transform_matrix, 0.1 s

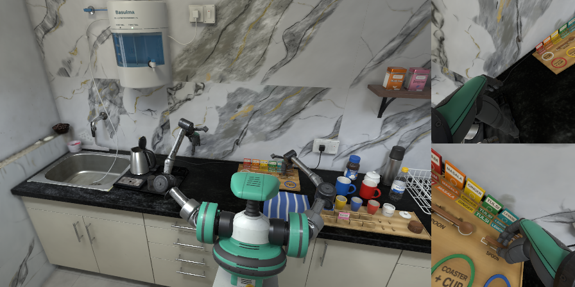R 743 -177 43, 0 0 -100, 100 -1 0, 7, tips 15 36 124, 24 58 126, 6 59 125, -10 42 57, -22 41 52. L 491 365 308, 0 0 -100, -100 0 0, 96, tips 15 12 123, 21 -106 124, 4 -106 125, -13 -107 122, -28 -104 102. Base. Camera -796 -23 1010, 88 18 -45, 20 -98 -1
right matrix: 0.013 1.000 -0.001 0.743 1.000 -0.013 -0.004 -0.177 -0.004 -0.001 -1.000 0.043; gripper: 0.007; thumb: 0.015 0.036 0.124; index: 0.024 0.058 0.126; middle: 0.006 0.059 0.125; ring: -0.010 0.042 0.057; little: -0.022 0.041 0.052
left matrix: 0.001 -1.000 0.001 0.491 -1.000 -0.001 0.000 0.365 0.000 -0.001 -1.000 0.308; gripper: 0.096; thumb: 0.015 0.012 0.123; index: 0.021 -0.106 0.124; middle: 0.004 -0.106 0.125; ring: -0.013 -0.107 0.122; little: -0.028 -0.104 0.102
base: 0.000 0.000 0.000

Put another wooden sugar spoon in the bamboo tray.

right matrix: 0.013 1.000 0.001 0.743 1.000 -0.013 -0.004 -0.177 -0.004 0.001 -1.000 0.044; gripper: 0.000; thumb: 0.016 0.044 0.122; index: 0.023 0.054 0.124; middle: 0.006 0.055 0.123; little: -0.021 0.040 0.053
